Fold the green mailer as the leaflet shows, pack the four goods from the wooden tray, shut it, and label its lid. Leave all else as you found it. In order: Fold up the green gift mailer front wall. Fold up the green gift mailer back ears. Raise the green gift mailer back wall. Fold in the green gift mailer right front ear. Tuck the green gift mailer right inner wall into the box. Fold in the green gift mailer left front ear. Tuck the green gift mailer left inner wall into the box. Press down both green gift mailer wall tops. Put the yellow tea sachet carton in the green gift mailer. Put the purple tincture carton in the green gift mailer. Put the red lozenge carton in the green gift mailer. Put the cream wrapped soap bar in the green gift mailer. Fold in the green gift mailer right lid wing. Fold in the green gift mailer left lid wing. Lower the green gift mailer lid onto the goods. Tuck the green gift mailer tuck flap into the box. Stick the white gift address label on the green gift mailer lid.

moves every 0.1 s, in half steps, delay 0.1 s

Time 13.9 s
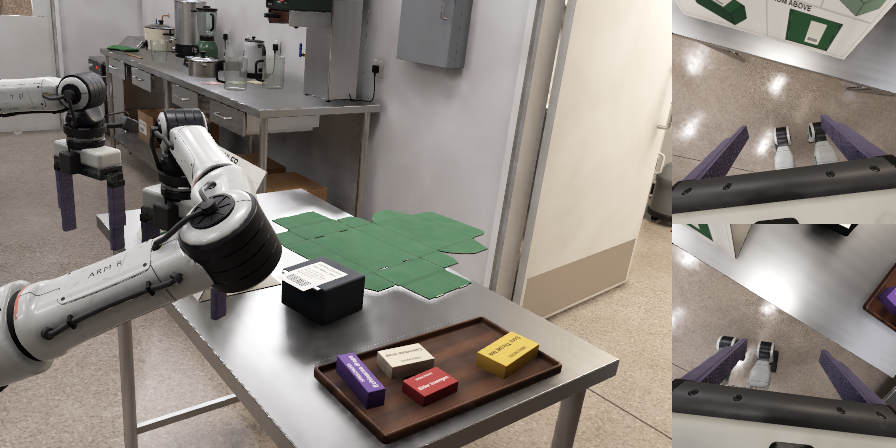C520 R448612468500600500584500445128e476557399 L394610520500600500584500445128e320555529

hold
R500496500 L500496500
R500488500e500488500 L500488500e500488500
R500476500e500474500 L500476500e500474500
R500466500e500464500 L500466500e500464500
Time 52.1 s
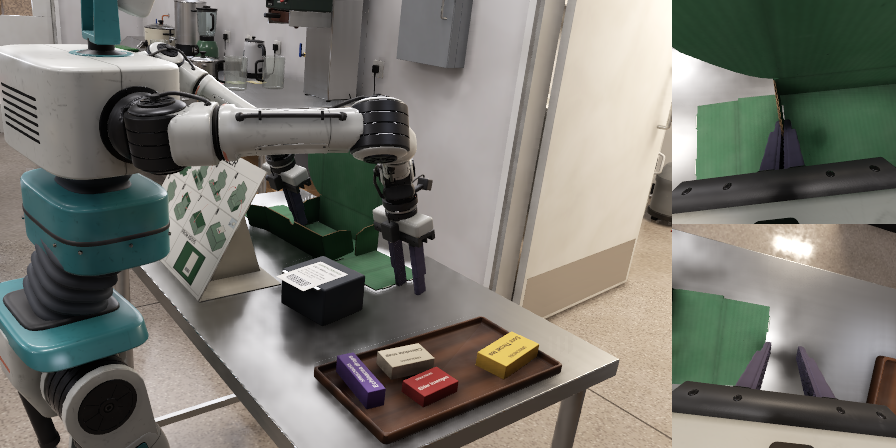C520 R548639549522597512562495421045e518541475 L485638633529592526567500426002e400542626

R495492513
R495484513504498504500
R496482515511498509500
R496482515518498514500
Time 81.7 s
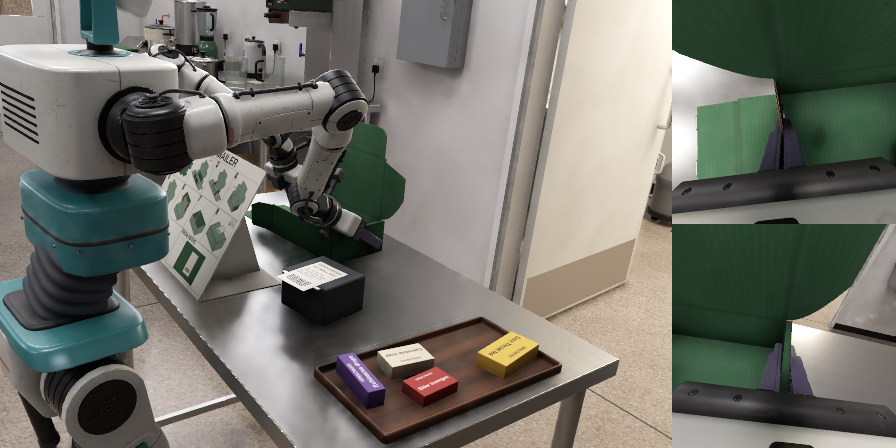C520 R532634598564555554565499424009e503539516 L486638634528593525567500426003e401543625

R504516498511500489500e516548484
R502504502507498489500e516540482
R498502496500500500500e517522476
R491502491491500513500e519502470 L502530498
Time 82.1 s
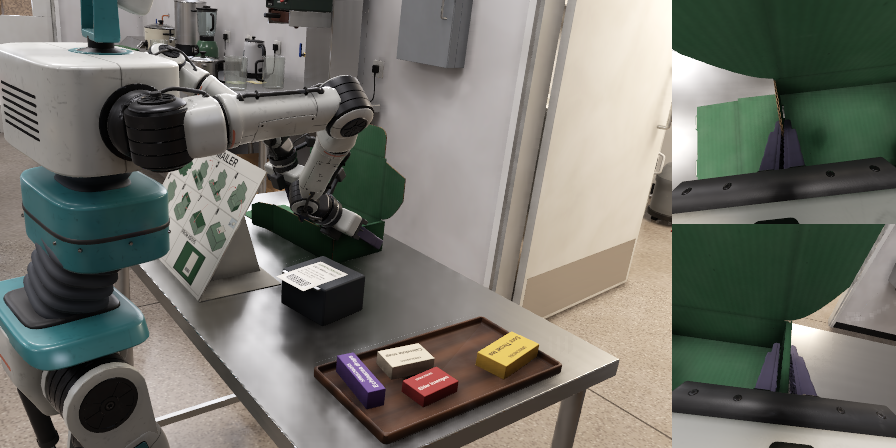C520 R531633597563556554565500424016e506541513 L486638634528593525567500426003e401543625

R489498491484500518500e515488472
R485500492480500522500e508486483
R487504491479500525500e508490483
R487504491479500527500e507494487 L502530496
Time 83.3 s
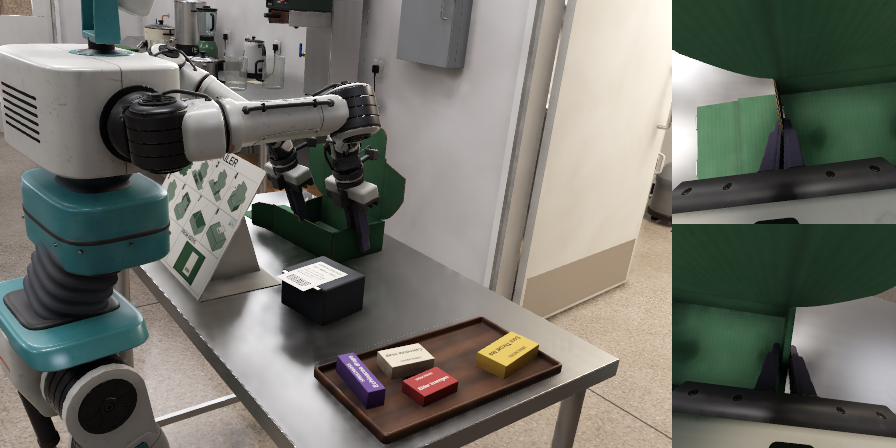C520 R523635590523595519565500424016e508542509 L487638634528593525567500426003e401543626

R489520493482500520500
R494532497487498513500
R500532500
R504524502
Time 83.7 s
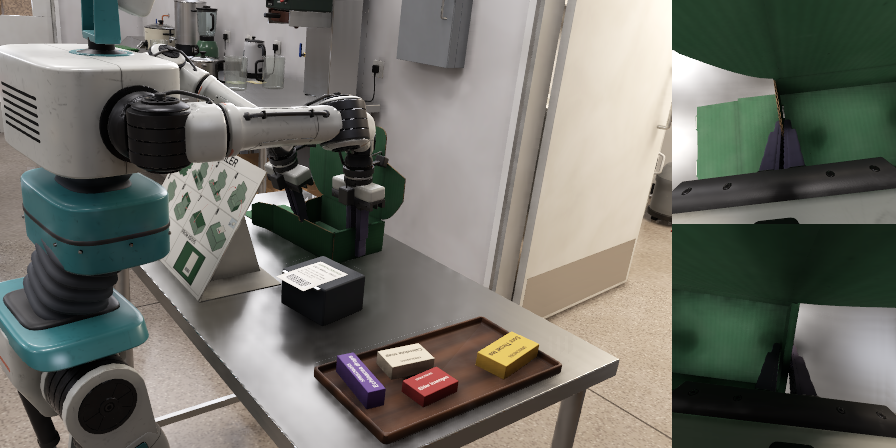C520 R520638588505600504565500424016e505548515 L487638634528593525567500426003e401543626

R504522504
hold
hold
R506524503498500500485 L502484498498502502540
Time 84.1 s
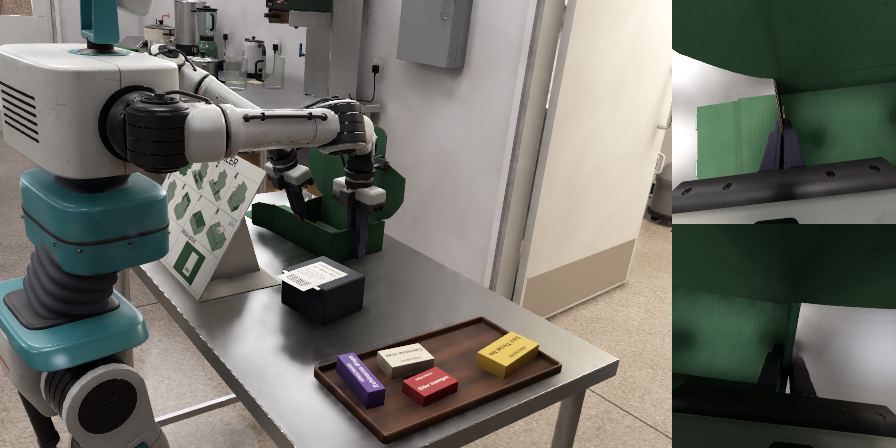C520 R520639588504600504565501424015e504549515 L487638634528593525567500426003e401543625

R506528503 L500436498498502502540
L498396496496502500540
R504530502502502496500 L485390492492502501540
L450422482479502508500
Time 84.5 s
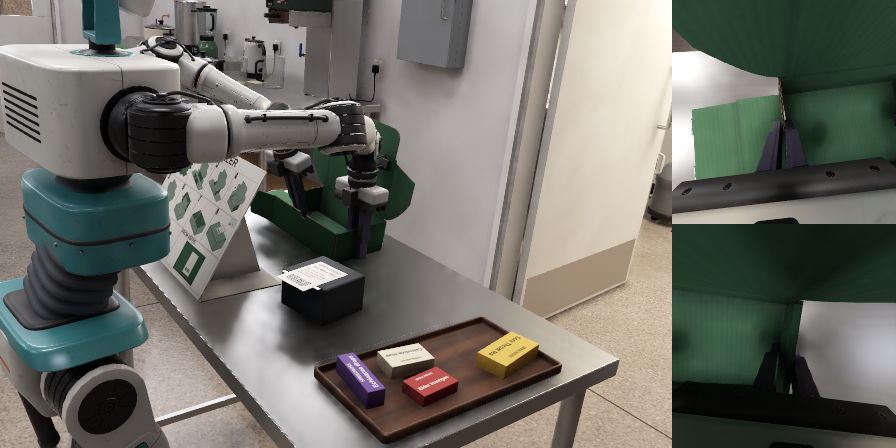C520 R520638588501600505566503425022e505550515 L484627633524594524567503426009e399537626

L400472471466502524500
L386500467461504531500
L385506465463504530500e448506522
L398528469467504528500e462514516
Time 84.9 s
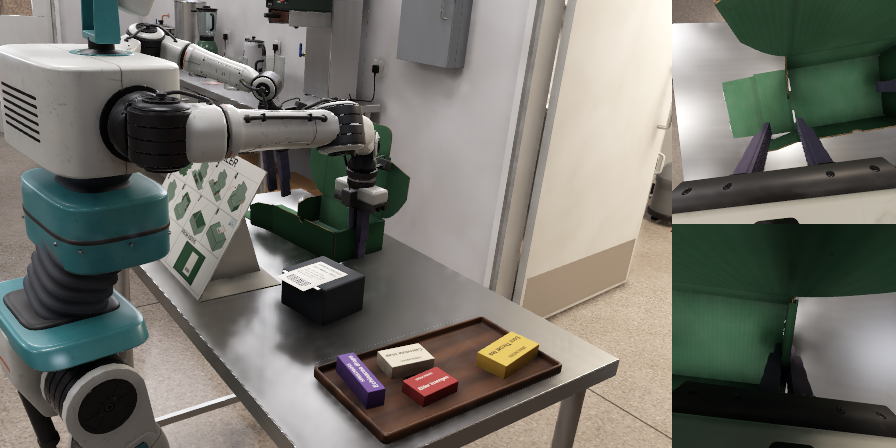C520 R520639588502600504565502424010e504550516 L467616628511599505565497424046e388532631

L417554477472504523500
L452586487484502516500
L486600500
L505568526502500498500
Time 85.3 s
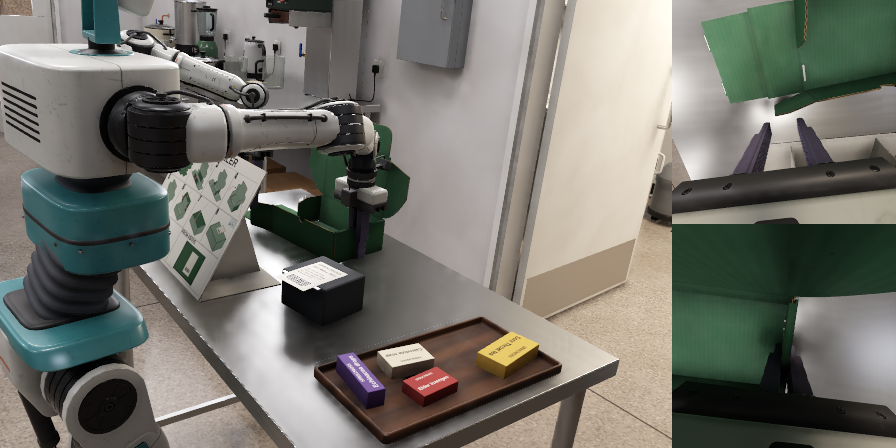C520 R520639588502600504565501424010e504550516 L451624623496599487564493424046e382538634

L516524553507500493500
L531502559509498491500
L544502549509498489500
L554502536507500491500
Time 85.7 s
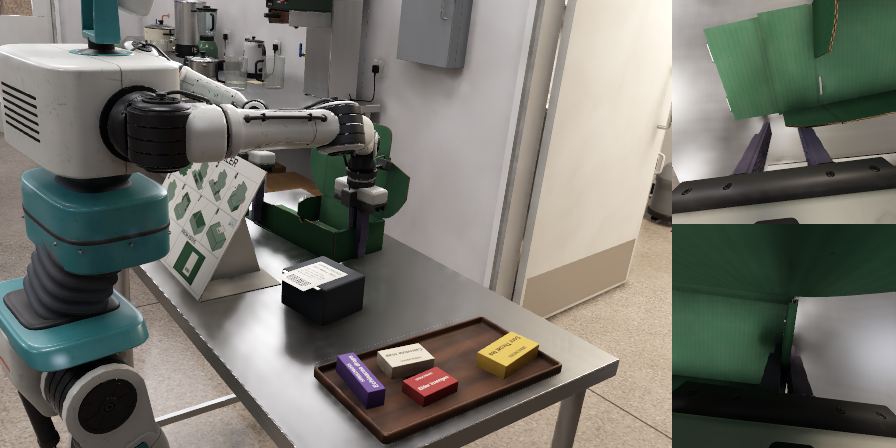C520 R520639588502600504565501424010e504550516 L453635631499599490564493424046e384543634

L563500519506500495500
L566500501
L563502487502500498500e556504476
L557502473e549498474
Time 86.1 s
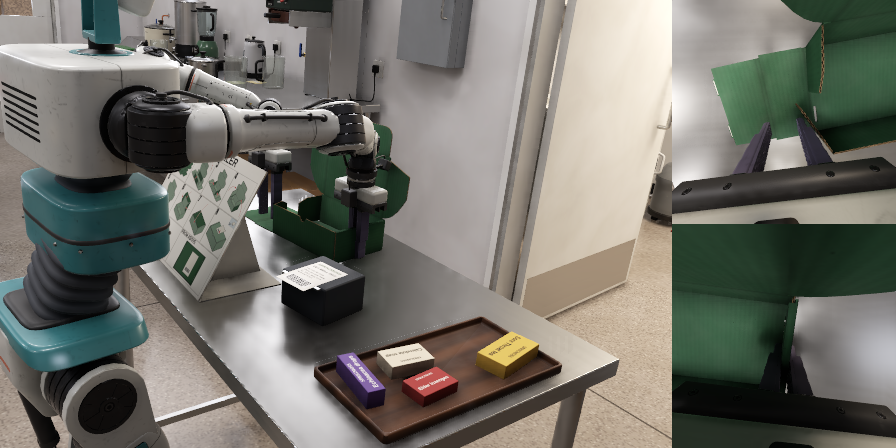C520 R520639588503600504565501424010e504550516 L466634635503600494564493424046e393545630

L548502460e542498477
L535502450e526502485
L520502443e517492490
L501506441e504488498
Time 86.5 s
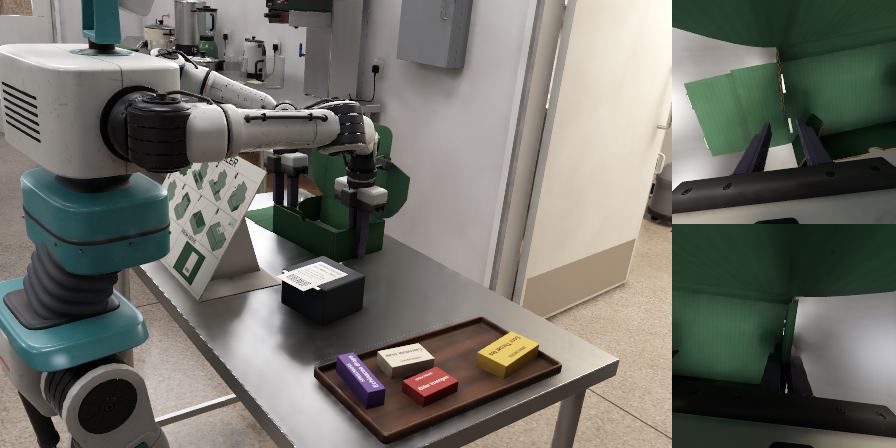C520 R520639588503600504565501424010e504550516 L476634627504600494564493423046e401545625

L490504445e493490505
L486502465
L487504477
L492504487
